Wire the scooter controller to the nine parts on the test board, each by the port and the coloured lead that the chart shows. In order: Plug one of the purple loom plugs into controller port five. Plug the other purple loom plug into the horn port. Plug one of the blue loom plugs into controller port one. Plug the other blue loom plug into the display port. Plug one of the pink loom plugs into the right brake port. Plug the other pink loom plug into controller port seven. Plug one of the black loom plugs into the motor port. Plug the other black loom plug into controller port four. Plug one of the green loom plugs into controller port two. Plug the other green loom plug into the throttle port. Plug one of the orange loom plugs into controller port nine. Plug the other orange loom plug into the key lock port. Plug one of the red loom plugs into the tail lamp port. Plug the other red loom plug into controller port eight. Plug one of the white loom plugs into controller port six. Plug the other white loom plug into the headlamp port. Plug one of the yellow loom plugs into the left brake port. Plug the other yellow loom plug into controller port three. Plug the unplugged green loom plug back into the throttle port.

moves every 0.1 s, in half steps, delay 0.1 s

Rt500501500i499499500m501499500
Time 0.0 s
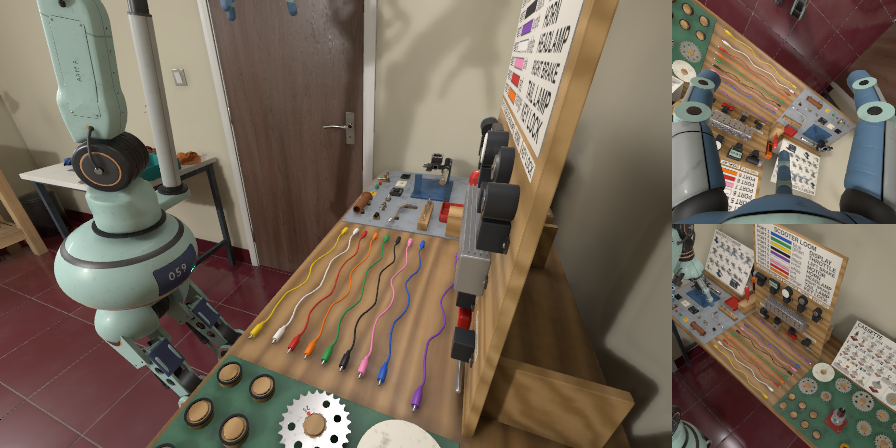C528 R459476431499600500529501596142t500418647i571541647m429541647e383454424

Rt500503500i495497501m505497501
Rt500521506i479488506m521488506
Rt500531507i479488505m521488505
Rt500531506i479488504m521488504
Rt500535500i479488501m521488501
Rt500537493i479488499m521488499
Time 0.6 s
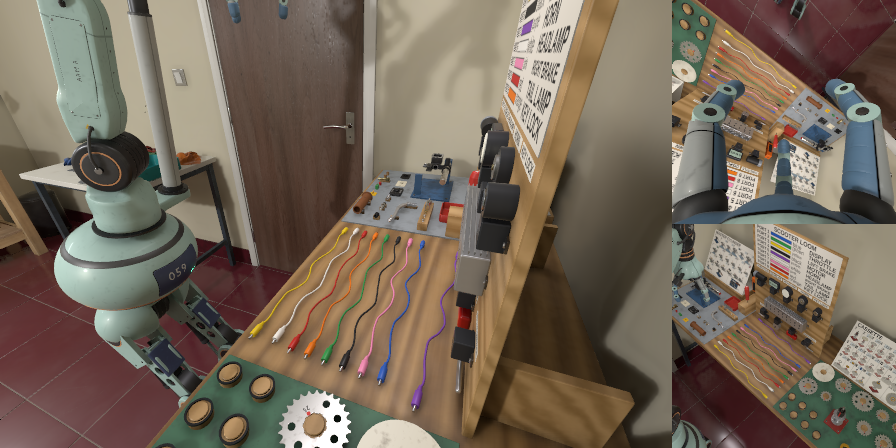C528 R459476431499600500529501596097t500446653i550529652m450529652e383454424

Rt500537489i479488498m521488498
Rt500535483i480489496m520489496
Rt500531478i485491495m515491495
Rt500528475
Rt500522478
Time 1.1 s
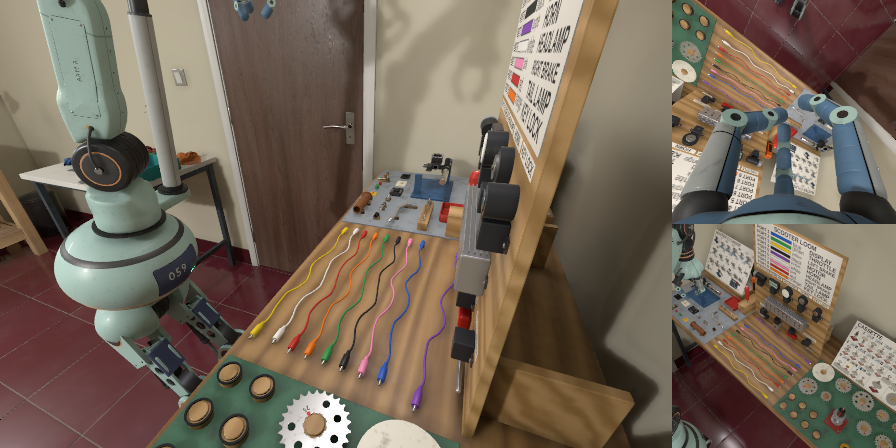C528 R459476431499600500529501596017t500501636i521512649m479512649e383454424

Rt500517481
Rt500511483m501500500
Rt500506487 B502502499
B506508495
Rt500500495 B512516491
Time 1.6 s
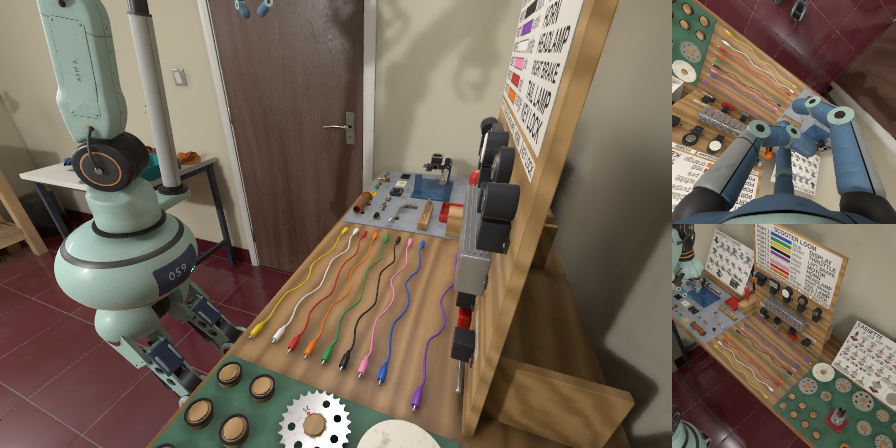C528 R459475431499600500529500596029t500528606i517510647m483510647e384454424

B518523487
B523528483
B525531481
B525531482
Rt500500501 B524529483
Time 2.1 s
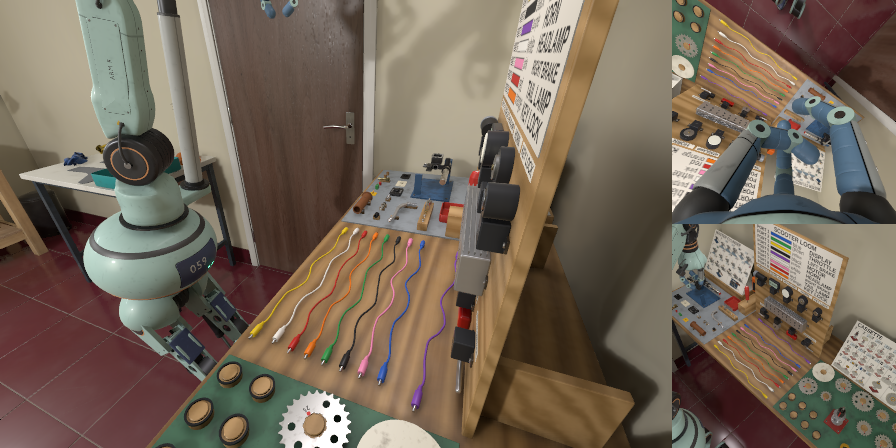C528 R473476436499600500534500594029t500528601i517510647m483510647e397454433

Rt500501502 B522526484
B517521487
B511514491
B505506496
hold
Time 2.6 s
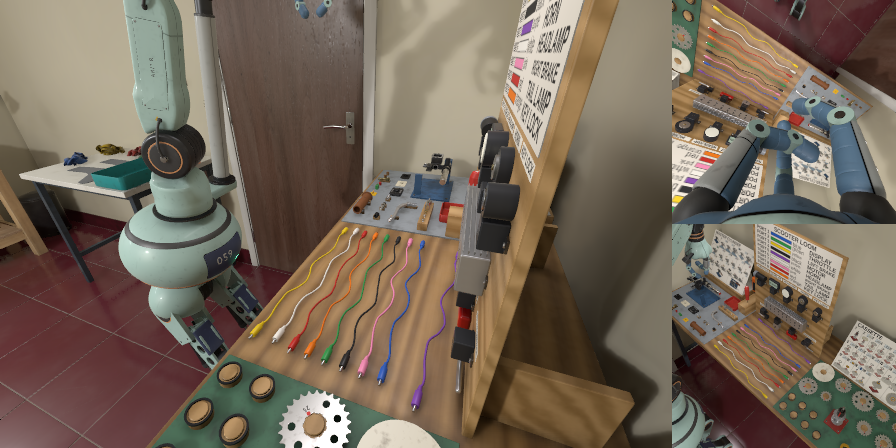C528 R488476440499600500539501592029t500529603i517510647m483510647e411454441

hold
hold
hold
hold
hold
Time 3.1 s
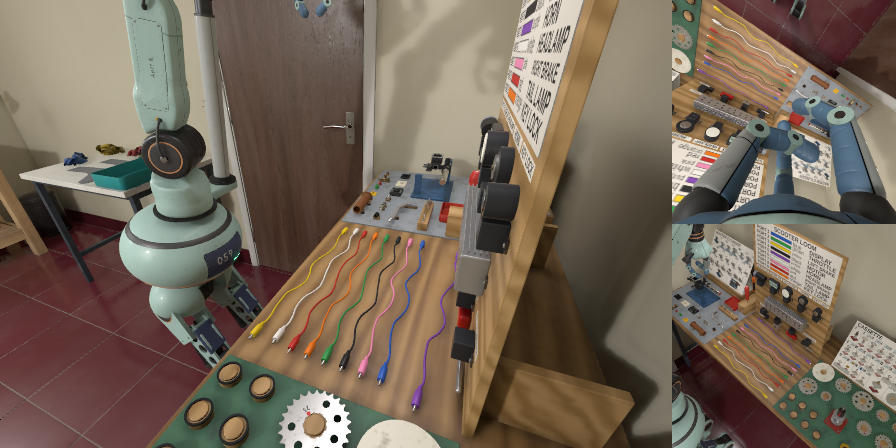C528 R487476440499600500539501592029t500529603i517509647m483510647e411454441

R504524498
R512550497
R528572494498496498500
R545588489494490498500
R561604486488482497500
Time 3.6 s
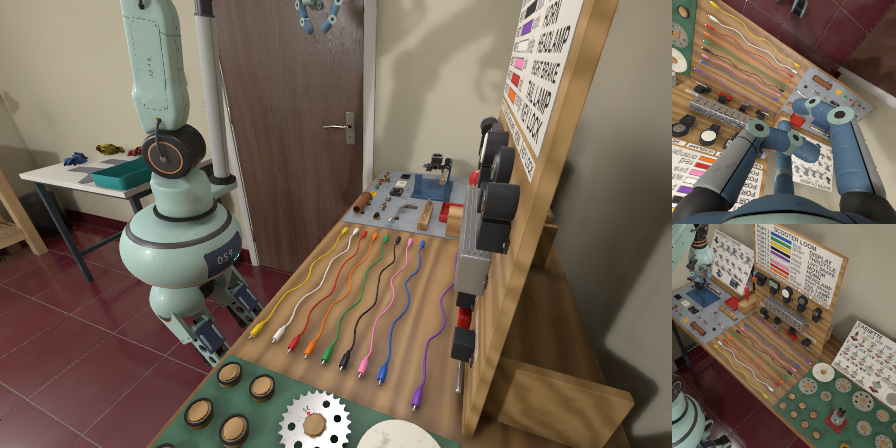C528 R491485439500600499538501593029t500529603i517509647m483510647e410454441

R571614483483474493500
R573616483479464489500
R575614483475456488500
R571610485473456488500
R567612487471456486500
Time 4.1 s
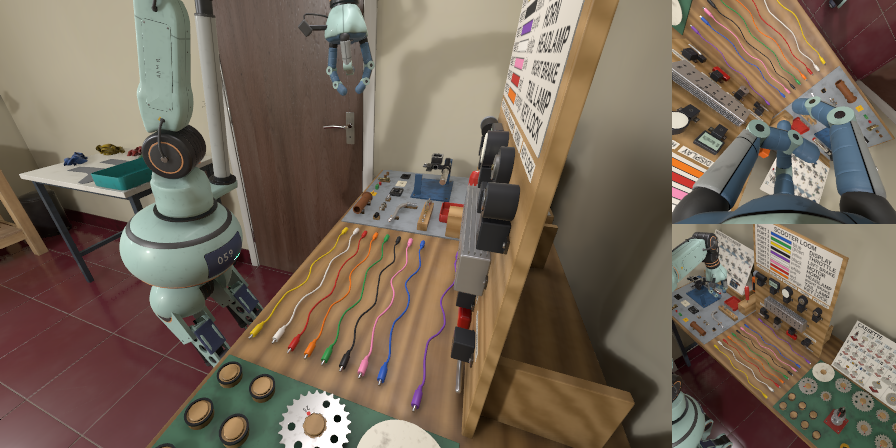C528 R509516434507598484511515598029t500529603i517509647m483510647e418456441

R567618487471454486500
R565618486471454488500
R565618482471454488500
R567616477473452486500
R566608469473454486500
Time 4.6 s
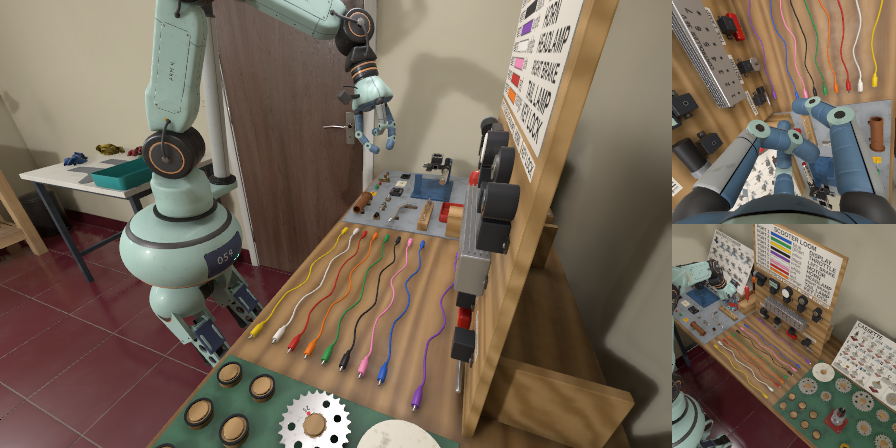C528 R528547428527590466474541588029t500529603i517509647m484510647e430460443

R568606465473456488500
R570602461473456488500
R568596461475456488500
R564590462477460490500
R560586462479464491500
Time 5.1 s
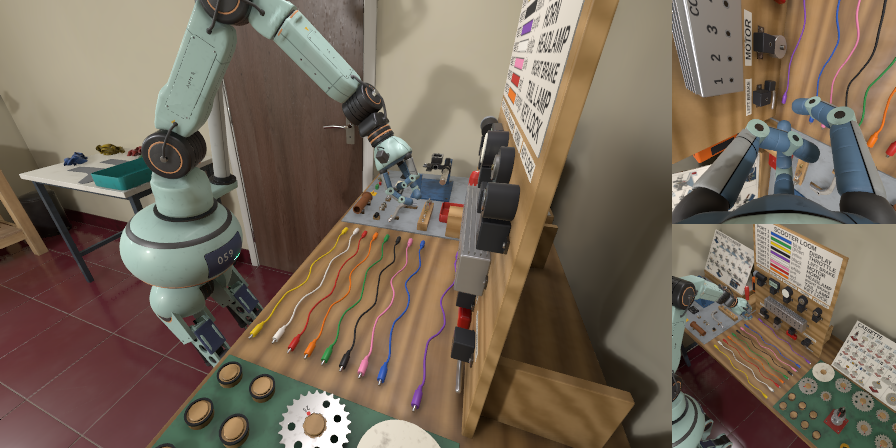C528 R547575418550577461449563558029t500529603i517509647m484510647e450470441

R563588460481468491500
R567594459485474493500
R566592461490482495500
R558582466494488494500
R546566475
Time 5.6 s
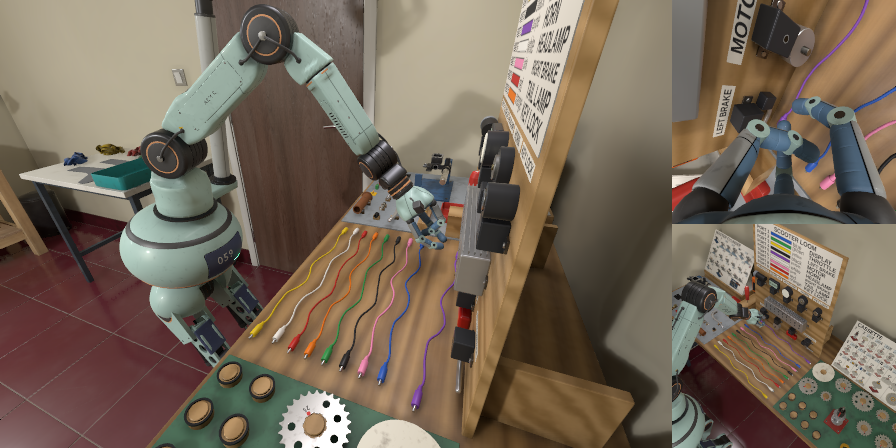C528 R565600408563569465440572534029t500529603i517509647m484510647e469490434

R533546482498498496500
R518524493
hold
R502498500
hold
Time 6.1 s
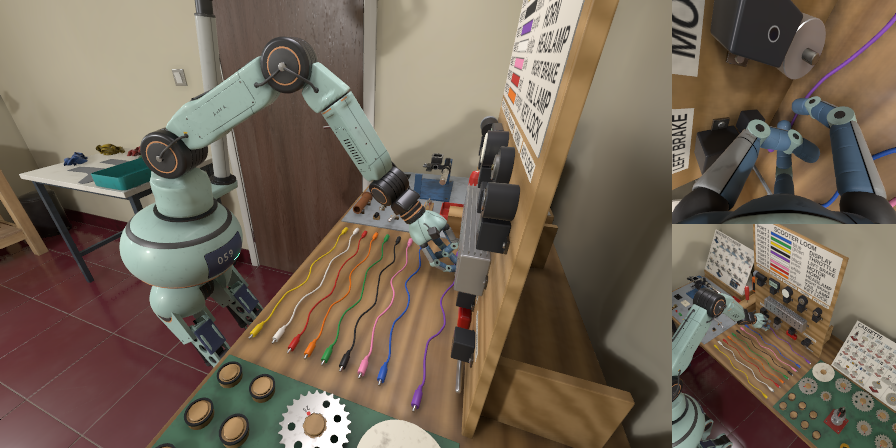C528 R572611404566567466440574531029t500529603i517509647m484510647e476501432

hold
hold
R513510491
R525520484
R519522487
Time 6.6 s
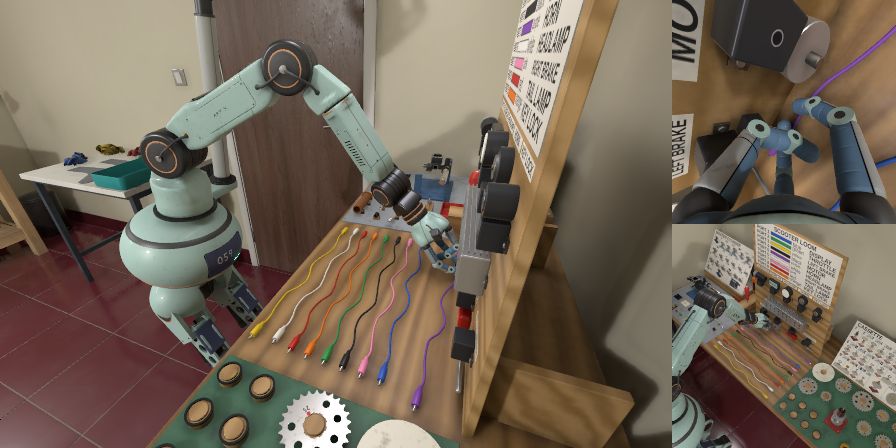C528 R574612403566567466440574531029t500529603i517509647m484510647e477502431

R510518493
R504512500
R502510500
R502510500i499503501m499502501
Ri498505502m499504502
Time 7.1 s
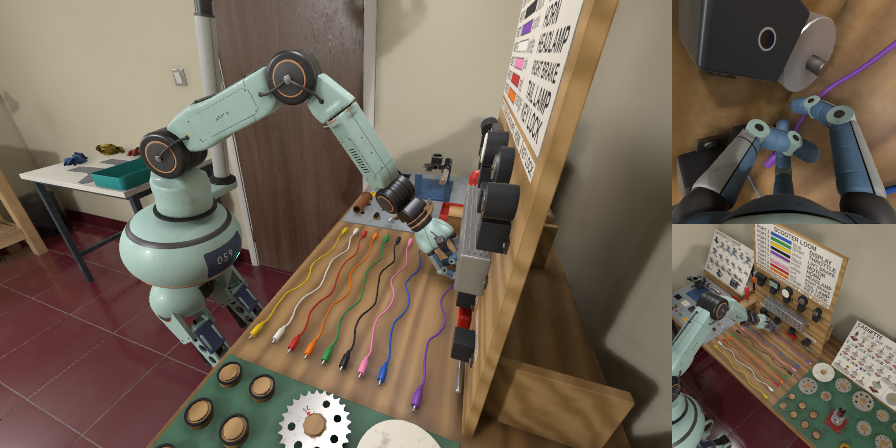C528 R575615401566567466441574531027t500529603i517507646m484507646e479507430

Ri498508502m498507502
Ri498511502m498509502
Ri499513502m498511502
Ri499514502m498512502
R494508504
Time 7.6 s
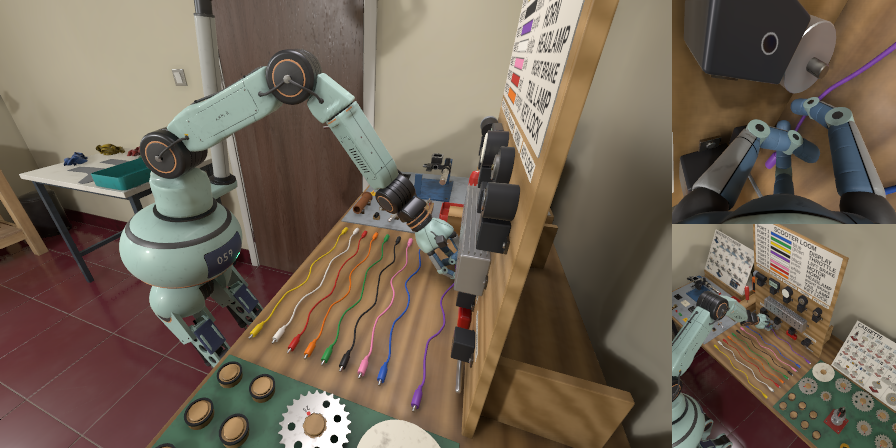C528 R576614401566567466441575531028t500529603i516509647m483510647e479506430

R485508509
R471508516
R459508523
R454510529
R450510535
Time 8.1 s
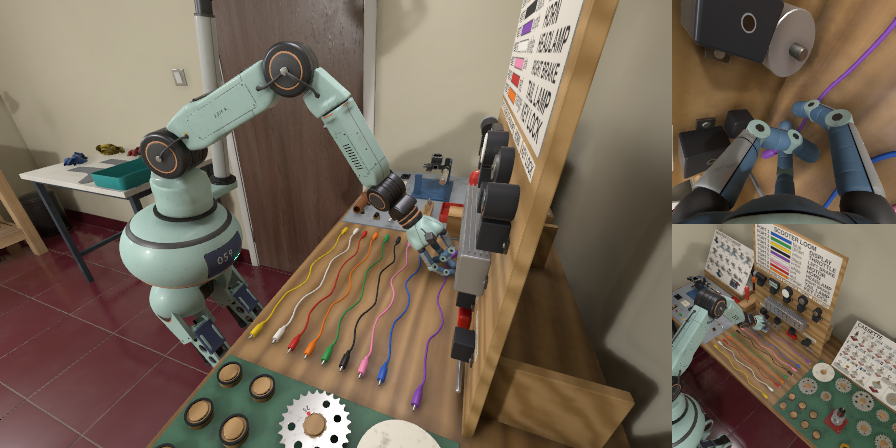C528 R570614405567566466441575530029t500529603i513512647m484512647e477503431

R454510537
R460510535
R470510528
R479510521
R487510513
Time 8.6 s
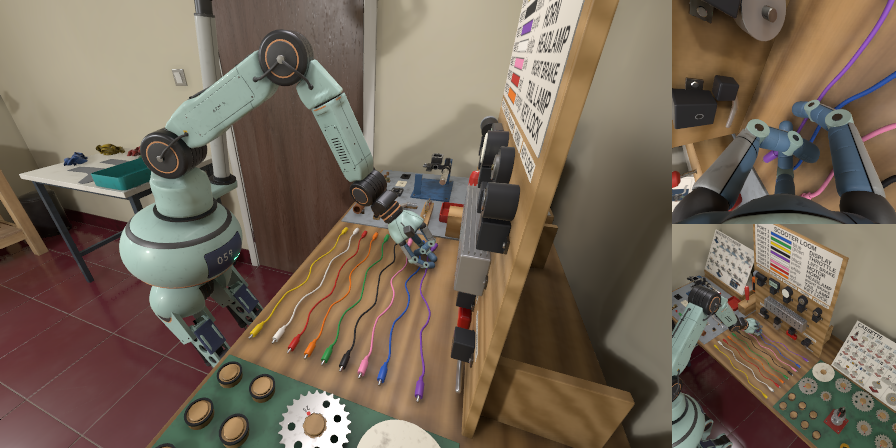C528 R560614413567566466441575530029t500529603i514512647m484512647e475498435

hold
hold
hold
R497492510
R499472520500496506500
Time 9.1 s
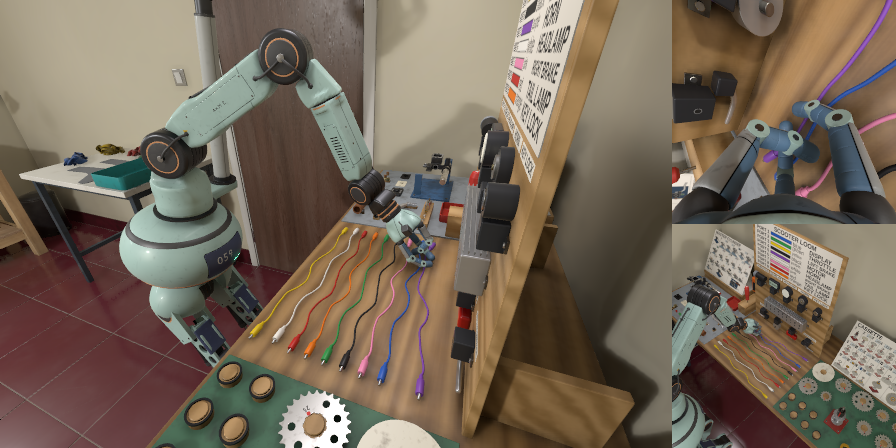C528 R559614414567566466441575530029t500529603i513512647m484513647e474497436

R506464528497482516500i504493499m500493499
R510462531496468526500i503488498m501490498
R512468525500462526500i502490498
R509472519503460520500i500498499m501497499
R505476516507462512500
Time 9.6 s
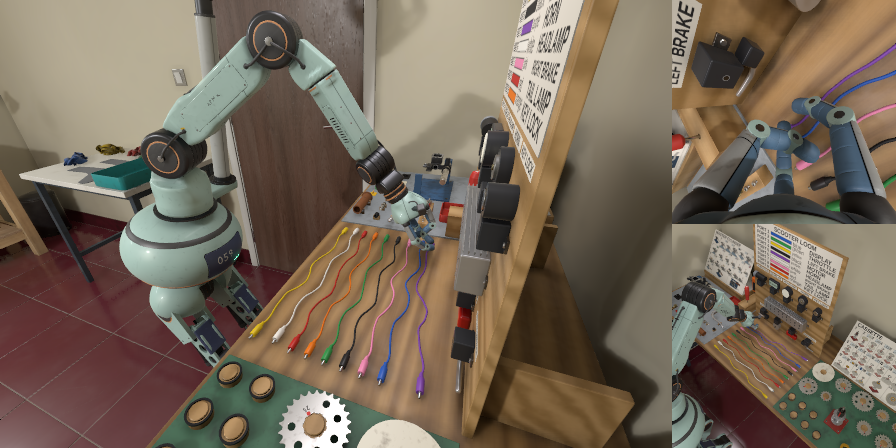C528 R561605421560577479424563513029t500529603i517509647m483509647e469490437

R499484512507470508500
R494496504504484504500
hold
R500500498500500500500
hold
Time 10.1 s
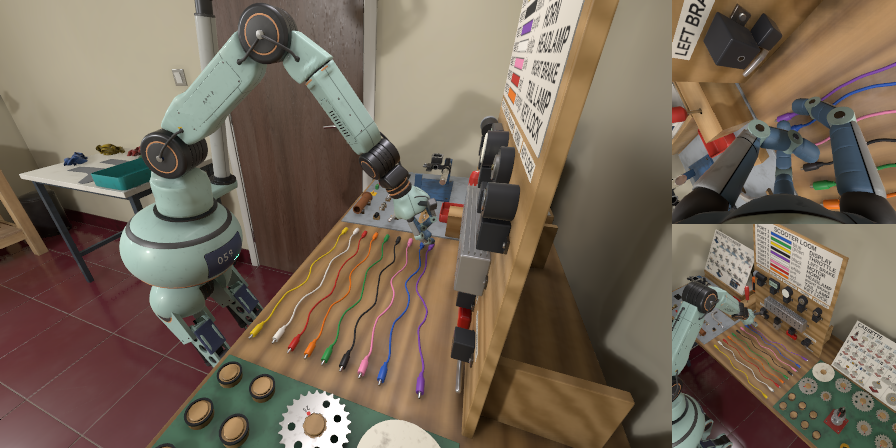C528 R561603423558581493419559501029t500529603i517509646m483509646e467487434

hold
R500494500
R498486500
R490484503500498500500
R484488507502492502500
R484494507504482500500
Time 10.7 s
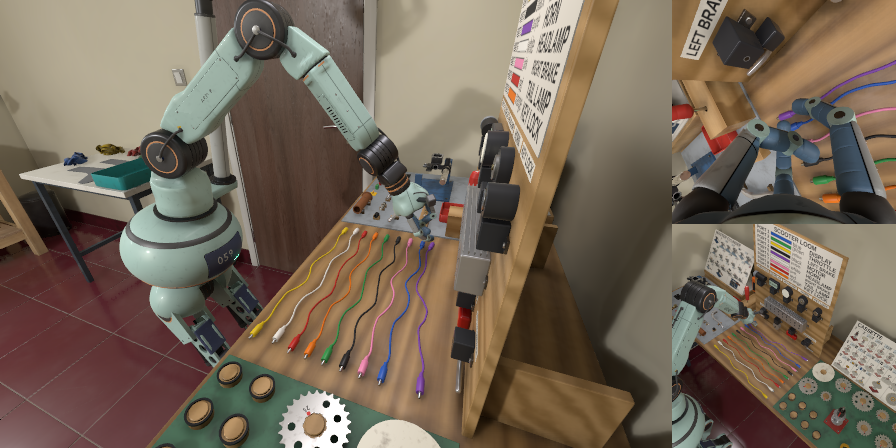C528 R560600424559581493419559500029t500529603i517509646m483509646e465485434

R488500505506474494500e493496480
R486504505507470491500
R496508504509462487500
R498530504509456483500
R500516506508454475500
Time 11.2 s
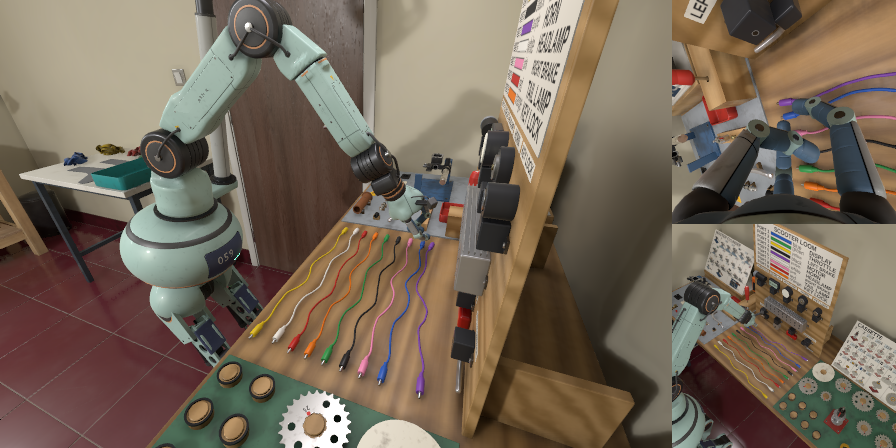C528 R557601426561578514424563483029t500529603i517510646m483509646e464484429

R502528504507468480500
R506538502503484490500
R506530502502494496500
hold
hold
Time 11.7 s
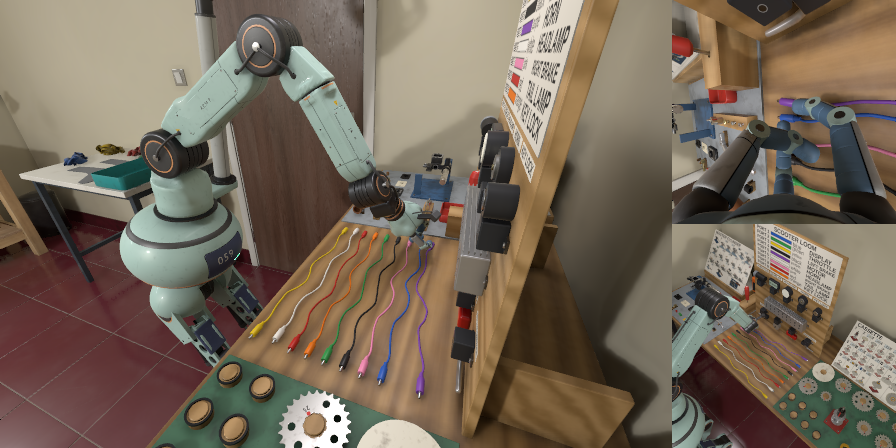C528 R558608427565570530437572471029t500529603i517510646m483509646e468493423

hold
R504506502500490500500
R510510505500480500500
R512512505500476500500
R510514505500476500500
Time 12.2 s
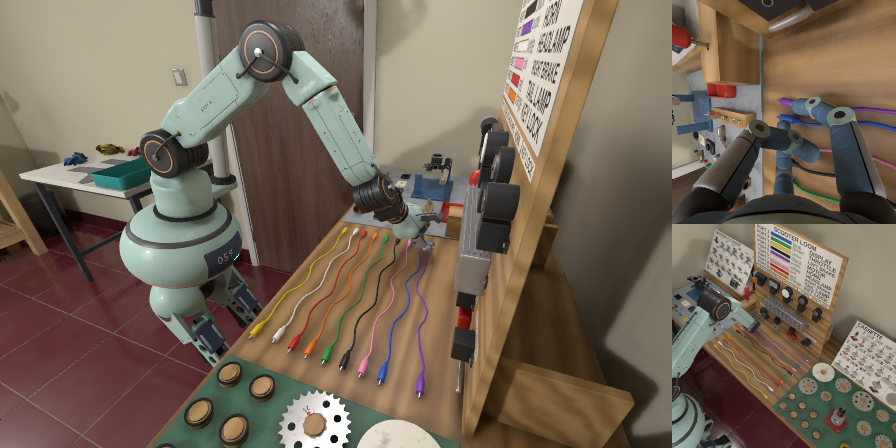C528 R559609428562570536440572465029t500529603i517510646m483509646e470495421

R510512503500476500500
R510510503500476500500
R510508503500476500500
R510508503500476500500
R510506503502476500500
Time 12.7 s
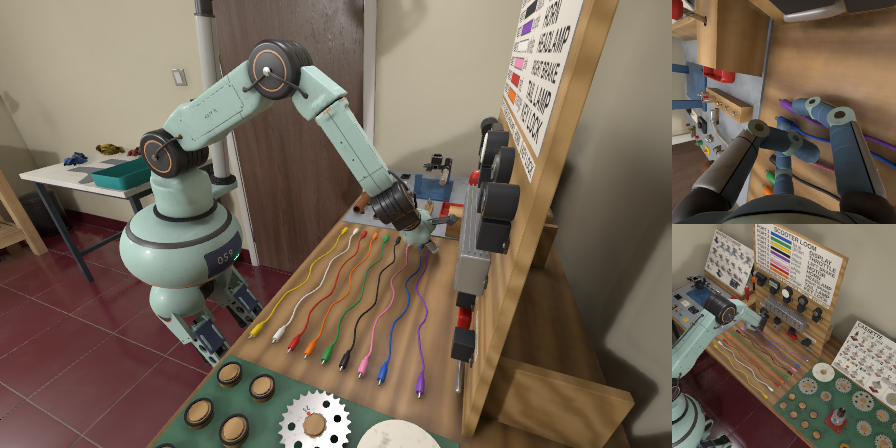C528 R562612429553570549449572452029t500529603i517510646m483509646e473503418

R510504503502476500500
R508504501500476500500
R506504502500478500500
R504504500500486500500
R504506498m500501500
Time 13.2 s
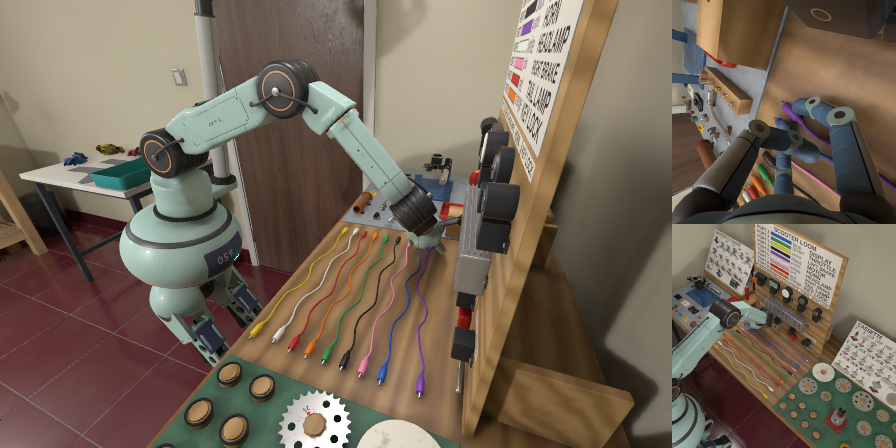C528 R564613430541570559461572443029t500529603i517510646m484509646e477511416

R508506495500510500500m500502501
R513504491500520500500m499505502
R515502491500524500500m498507503
R514504493500522500500m497508503
R508508497500514500500m497507502
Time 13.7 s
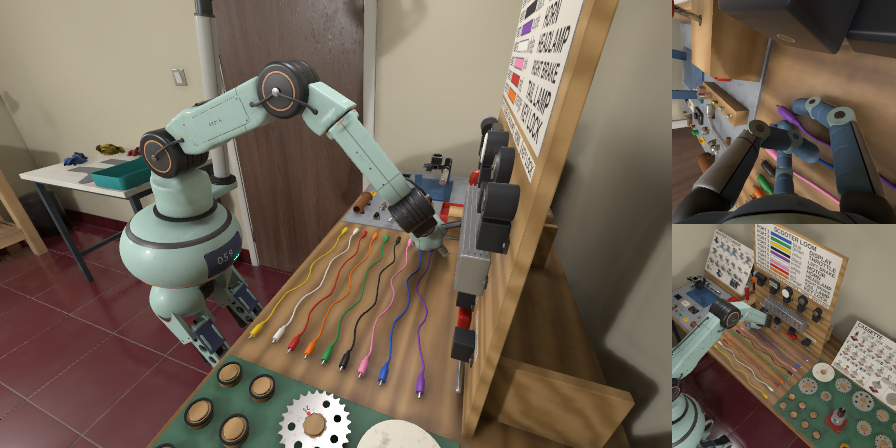C528 R567614428548570553453572448030t500529603i517510646m483511648e477511416

R500512500m498503500
R498516504m498500499
R498520504m497498498
R500518504m496499499
Ri500503501m495502501
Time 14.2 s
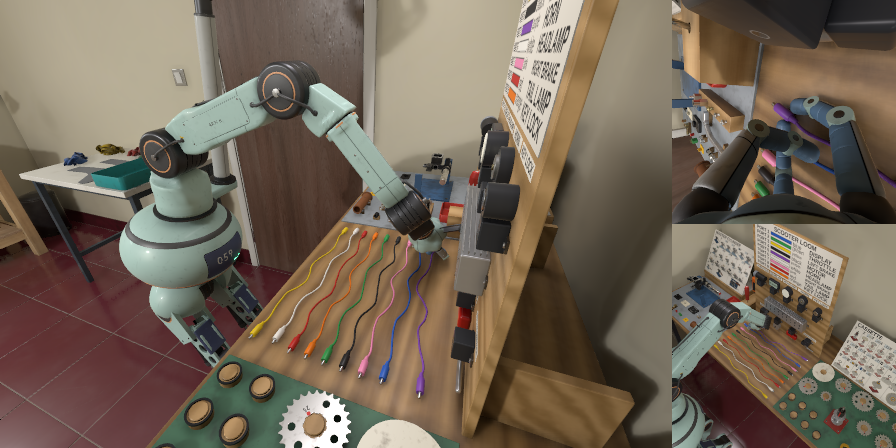C528 R567616428550570552451572450026t500529603i516506645m485507645e477512416

Ri501508503m494505503
Ri502512505m495508505
R500508506500500500500i502516505m498509505
Ri503519504m500511504
Ri491506501m512500500
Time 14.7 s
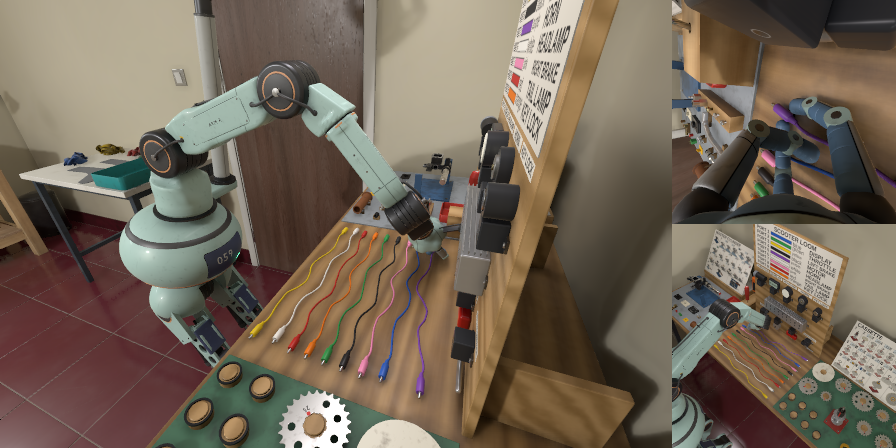C528 R567616428551569551452572450027t500529603i516507647m484508646e477511416

Ri480494489m519492489
Rm518492490
Ri485499492m512497492
Ri487503495m512501494
hold
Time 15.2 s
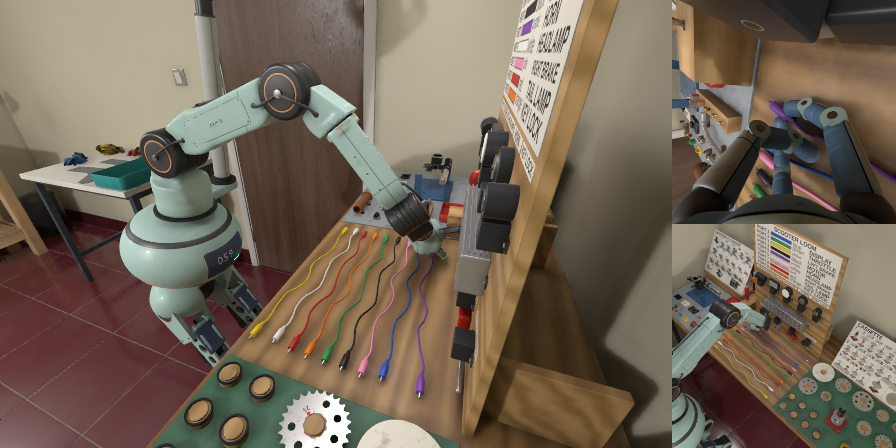C528 R567617428550570551451572450019t500529603i511502644m488502644e477512416

Rt500499499i488504496
Rt500499498
hold
Ri489503496
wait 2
Rt500501502i508505499m492505499
hold
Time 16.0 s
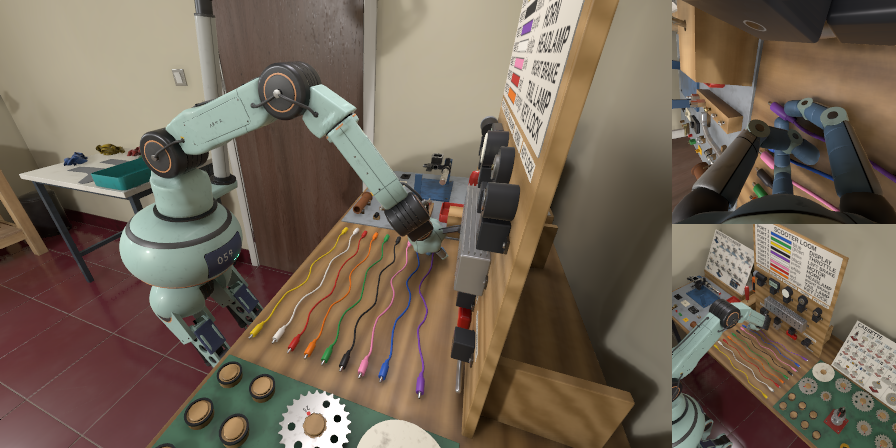C528 R567617428550570551451572450019t500528601i512503644m488503644e477512416

R500502500i508505499m491505499
Ri509506499m491505499
Rt500499499i510508501m490507501
Rt500499498i512510503m489509502
hold
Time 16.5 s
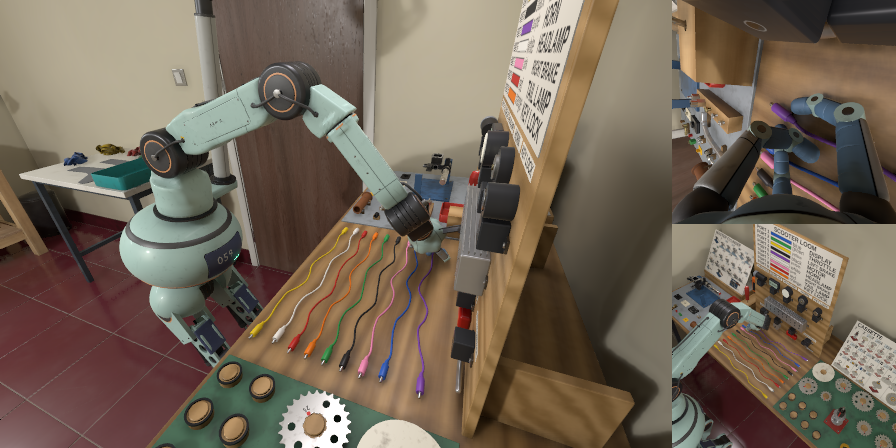C528 R567617428550570551451572450033t500528602i520507641m478507641e477512416

Ri497500503m503500503
Ri491497502m510497502
Rt500500501i490498502m510499502
Ri489499502m512500502
Rt500501502i493503502m509503502
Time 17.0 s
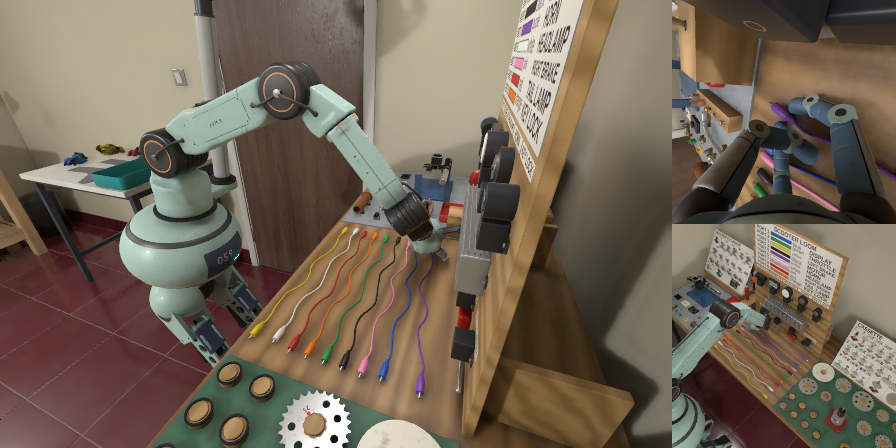C528 R567617428550570551451572450025t500528601i515504643m483505643e477512416

Ri499506502m504506502
hold
hold
R504506504
R506506506
hold
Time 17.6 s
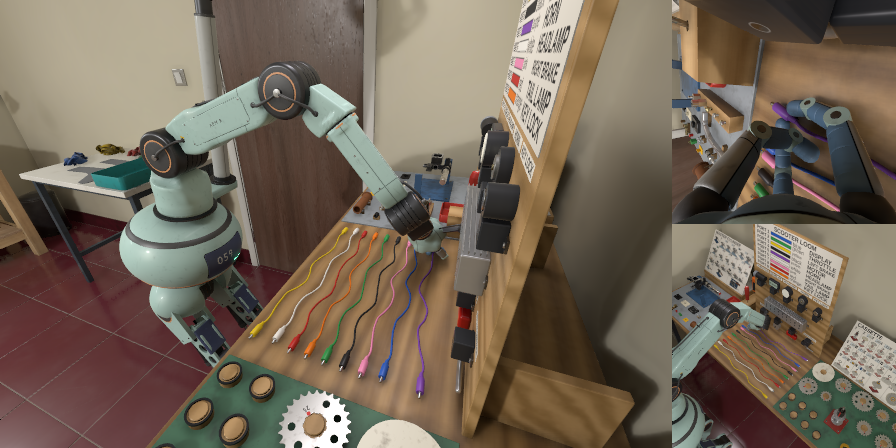C528 R567616428550570551451572450022t500529603i513505644m487506645e477512417

hold
Ri510502499m490502498
Ri511500498m489500498
Ri498497500m502496500
Ri481493491m519493491
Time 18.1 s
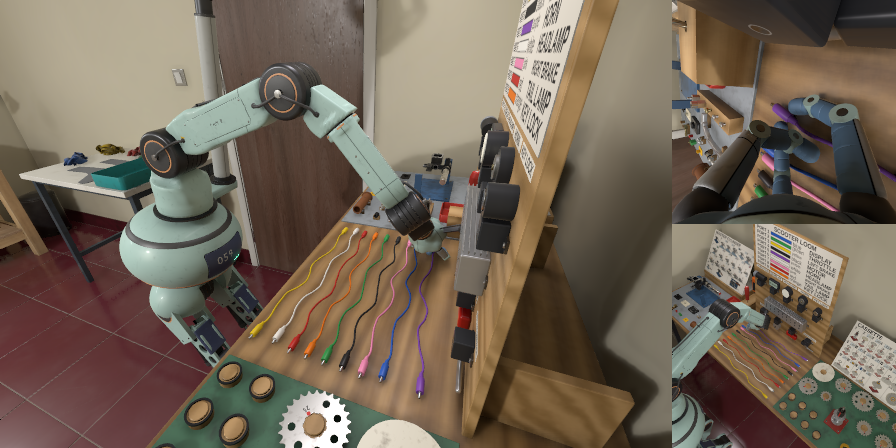C528 R568617429550570551451572450029t500529603i519504642m481505642e478512417

Ri479494490m521493490
Rt500499499i487495492m513495492
Rt500499498i490498494m510498494
Ri490499496
Ri490500496
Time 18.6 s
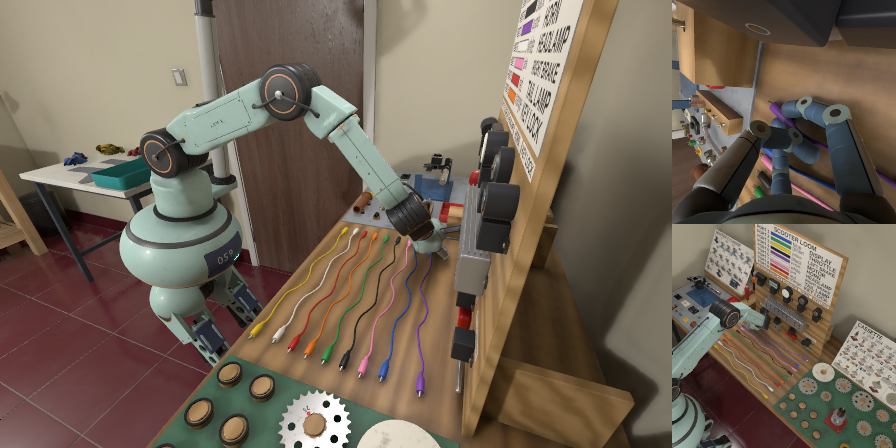C528 R568617429550570551451572450018t500528601i511500640m488500641e478512417

hold
Rt500500501m510500495
hold
hold
Ri483498493m517499493
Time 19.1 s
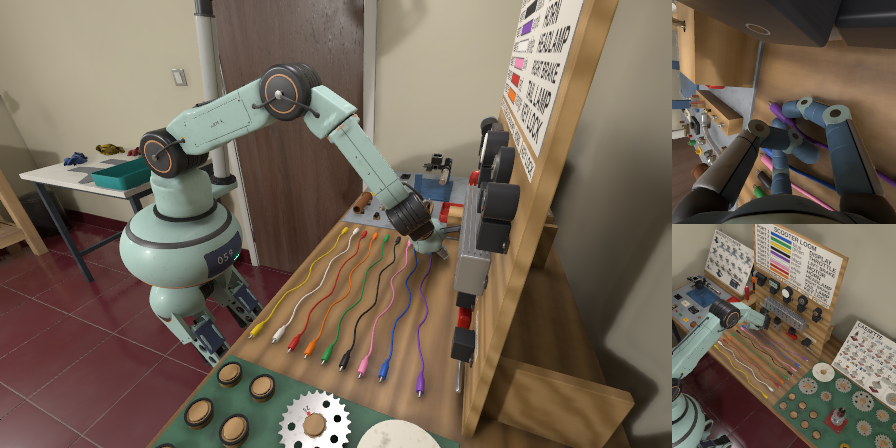C528 R568617429550570551451572450018t500528602i511500640m488500641e478512417

hold
Rt500500499
Ri484499492m518499492
Rt500500499m518499491
hold
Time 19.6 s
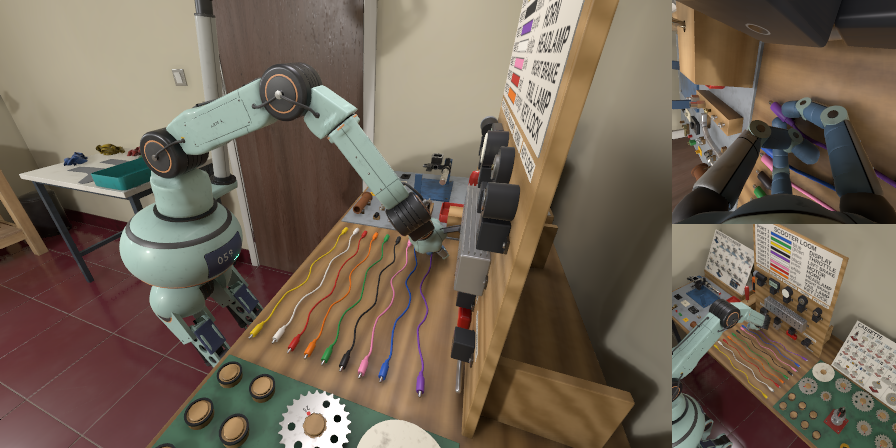C528 R568617429550570551451572450018t500528601i510500641m488500642e478512417

hold
hold
hold
R490488499
R476474498
R452468501
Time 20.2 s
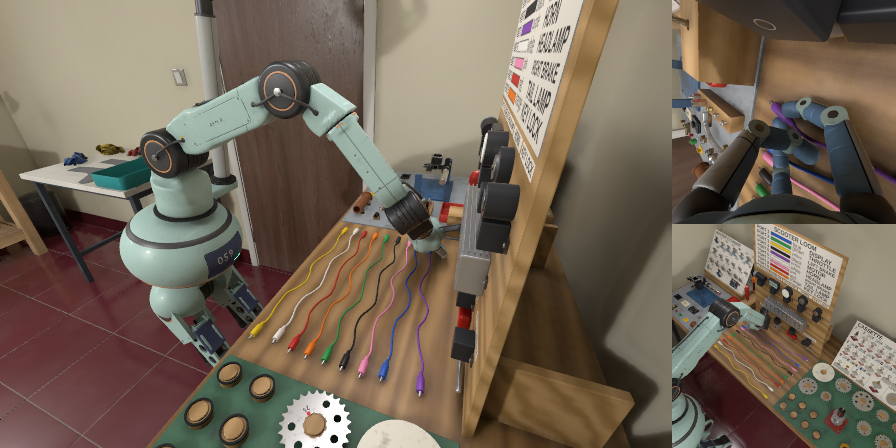C528 R566615429550570551451572450018t500528601i510500641m488501642e477511417

R428470509500502504500
R411472516495512514500
R401474519490522523500
R404470511482532523500
R419462493473538520500
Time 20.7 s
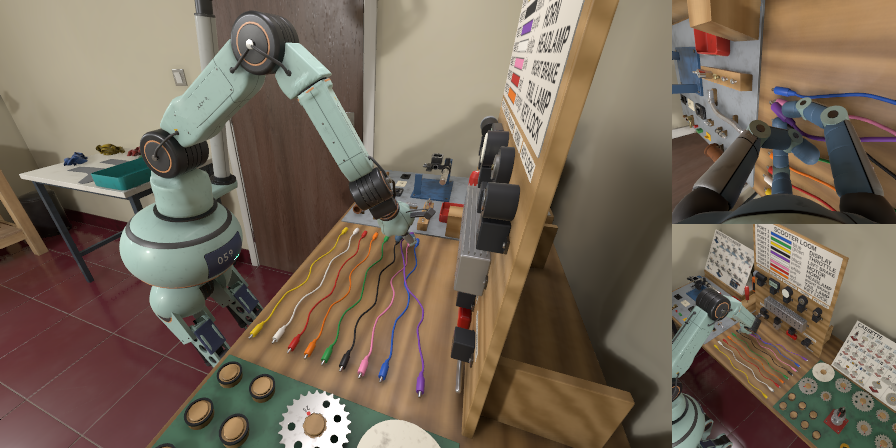C528 R545608432548577541438564454018t500528601i510500641m488501642e467492420

R440450468467544512500
R462440448464550504500
R480434435462554499500
R489436429462556497500
R495444426463556492500
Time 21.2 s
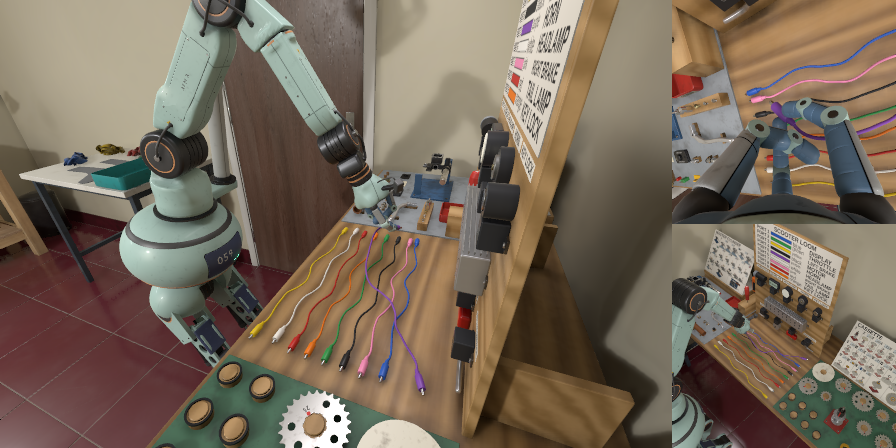C528 R533592418552585493417548471018t500528601i510500641m488501642e449471432

R503446420463556488500
R512446415465556484500
R518450413469556484500
R532456414475544486500
R543462419483530487500
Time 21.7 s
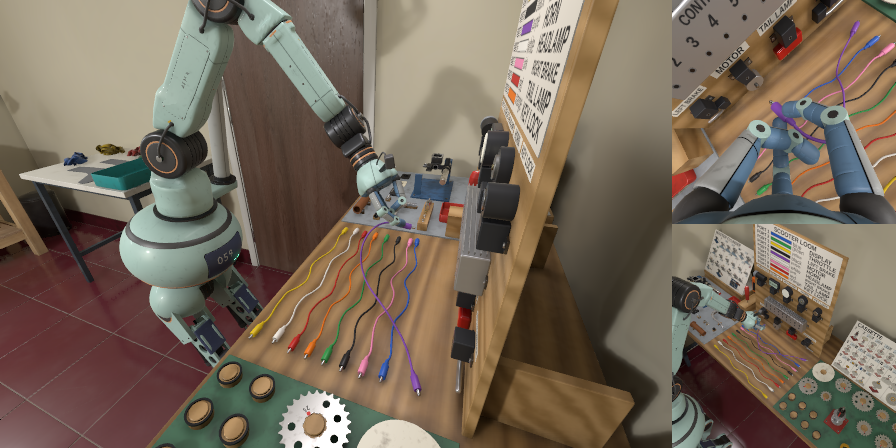C528 R534577394545570444415553499018t500528601i510500641m488501642e447469436

R544476441491516491500
R540488465
R525494484
R510498495
hold
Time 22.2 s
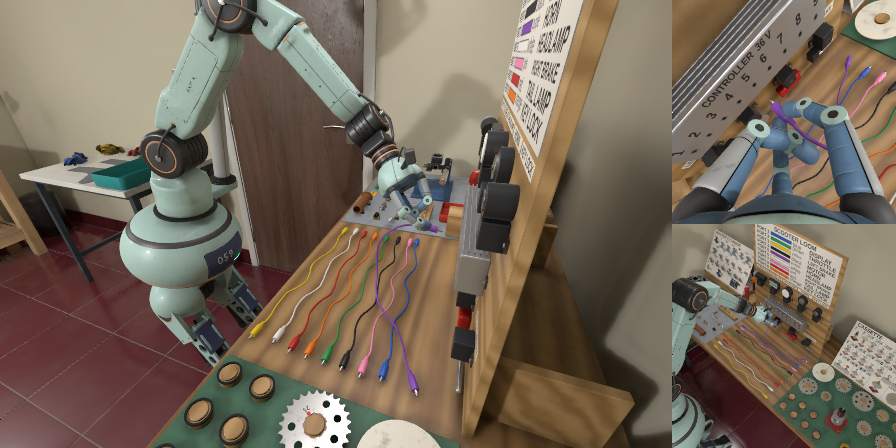C528 R543573383542565436418557505018t500528601i510500641m488501642e453473433

hold
hold
hold
hold
R506500498
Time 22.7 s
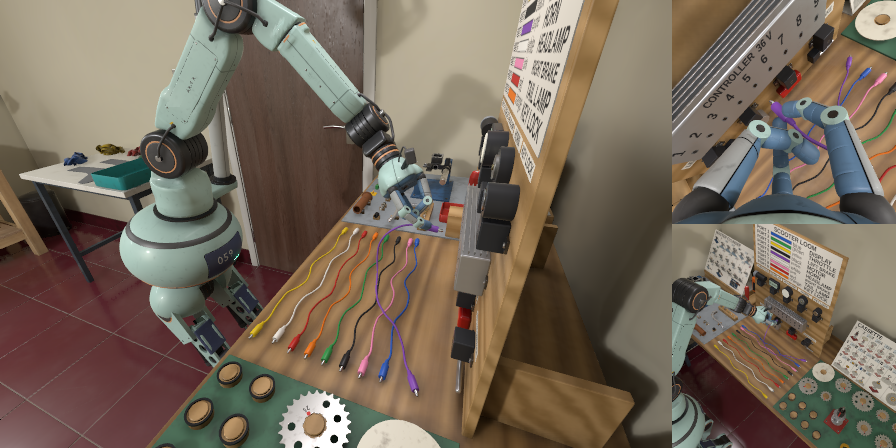C528 R543572383542564436419558504018t500528601i510500641m488501642e453474433

R512498493
R515498491500500498500
R517500491
R521500491
R523498490
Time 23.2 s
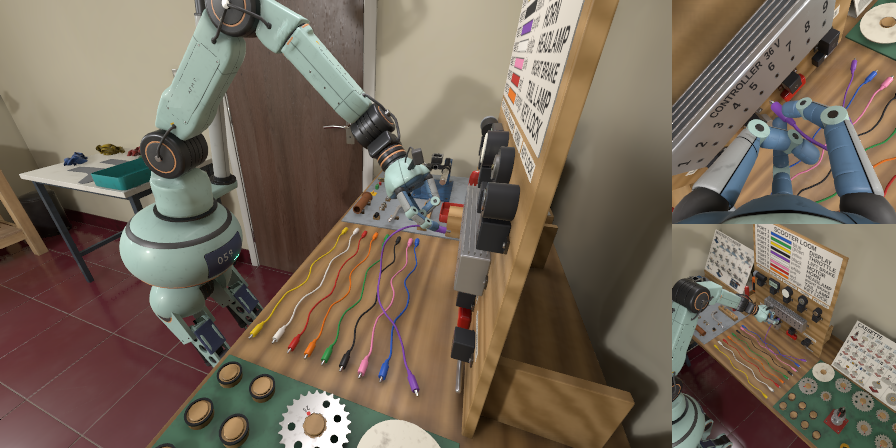C528 R547572381543564436419558504018t500528601i510500641m488501642e454475432

R519500491498498498500
R514504493
R512502495500500500500
R510500497
R508498497
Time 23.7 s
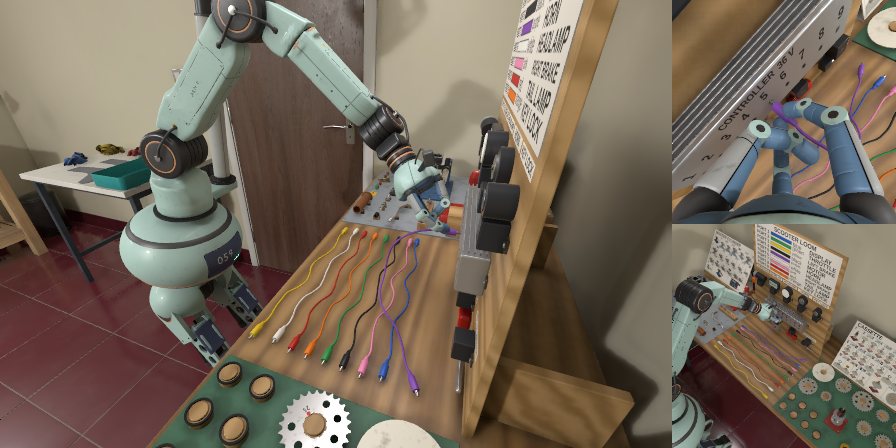C528 R551572379543564436419559504017t500528601i510501642m489502642e457478431

R510498497
hold
R508500497
hold
hold
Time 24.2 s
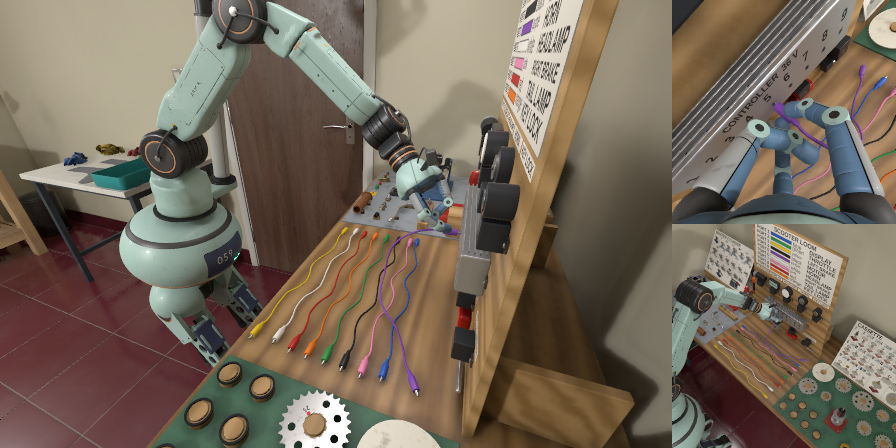C528 R552572379543564436419559504017t500528601i511502642m490503642e458478431

hold
hold
R506500498
R508500497502500498500
R508500497514500493500
R506498496523500490500
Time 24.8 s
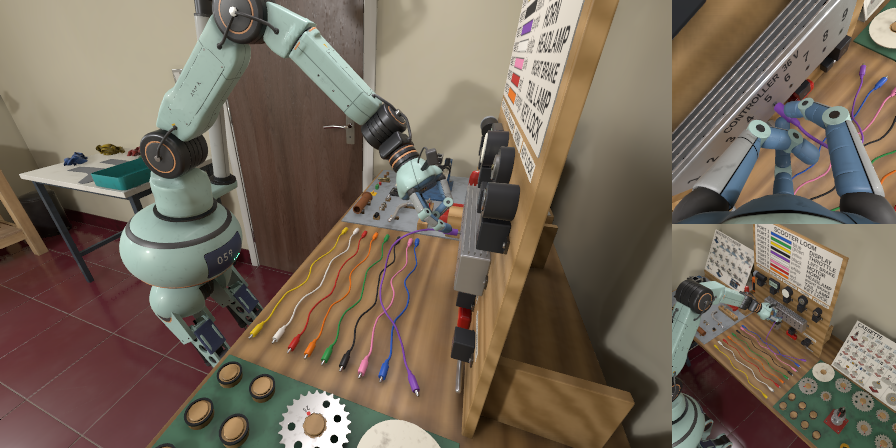C528 R552572379543564436419559504018t500528601i511503642m490504642e458478431

R506500496506498498500
R508504499480498507500
R508506501467500512500
R508504501471500512500
R506500498494500502500
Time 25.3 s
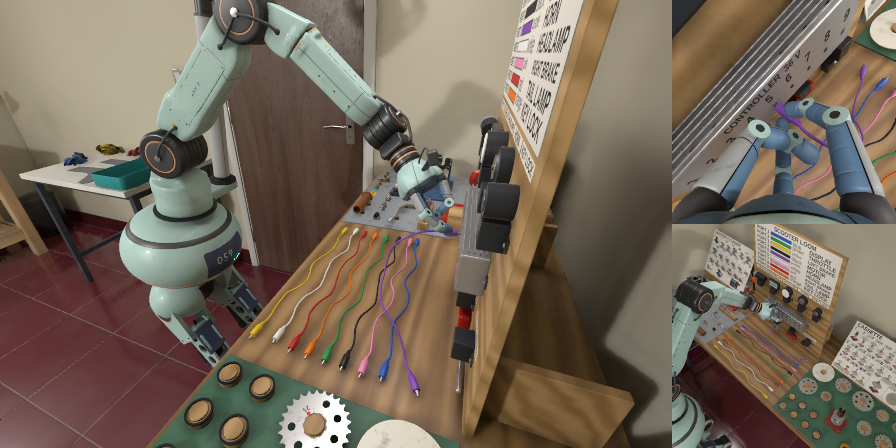C528 R552572379542562434418558502018t500528601i511503642m490504642e459479432

R506498496519500491500
R504496494531500486500
R506496496529500488500
R504500500506500498500
R504502502482498507500
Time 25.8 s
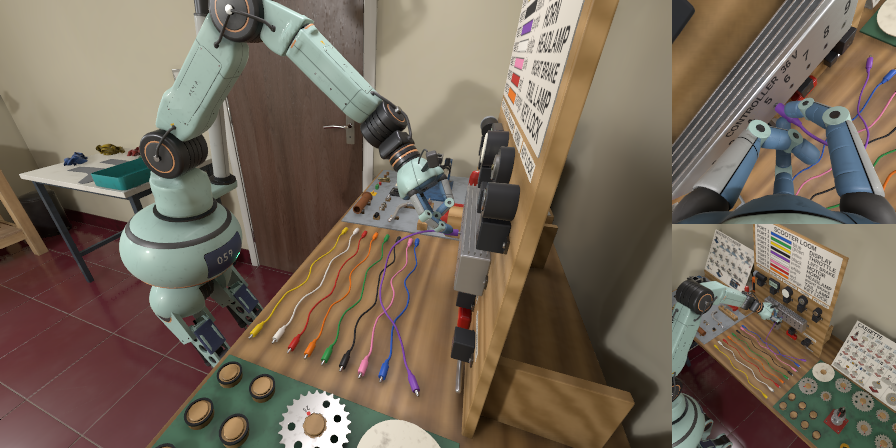C528 R552572378545568442421561510018t500528601i511503642m490505642e456477430

R504502502482498507500
hold
hold
hold
hold
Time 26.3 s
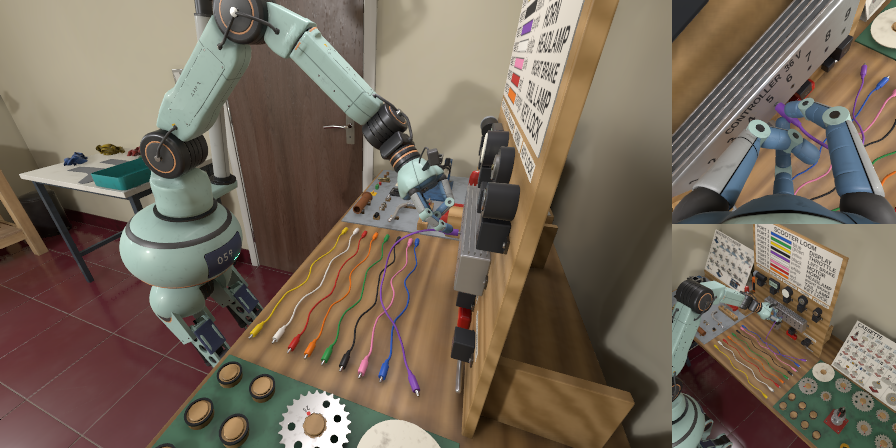C528 R552572379543564436419559504018t500528601i511503642m490504642e458478431

Ri500502498m499502498
Ri508505499m492505499
Rm492505499
Ri509504498m491505498
Rt500500501i506504502m494504502
Ri501502504m499501504
